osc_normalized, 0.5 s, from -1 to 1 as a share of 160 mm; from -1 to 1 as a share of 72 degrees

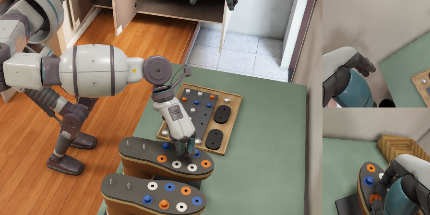R 778 -590 168, 1 0 -100, 65 -76 0, 3, tips 24 41 133, 27 74 135, 9 56 79. L 760 -24 346, 0 0 -100, -100 0 0, 119, tips 22 14 152, 30 -130 154, 6 -130 154. Base. Camera 921 -1332 1052, -19 70 -69, 97 26 0

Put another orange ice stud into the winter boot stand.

[0.000, 0.000, 0.003, 0.000, 0.000, 0.000, 0.84, -0.001, -0.038, 0.004, -0.004, 0.042, 0.005, 0.000, 0.002, 0.008, 0.000, 0.000, 0.000, 0.000, 0.000, 0.000, -1.00, 0.000, 0.000, 0.000, 0.000, 0.000, 0.000, 0.000, 0.000, 0.000, 0.000, 0.000, 0.000]
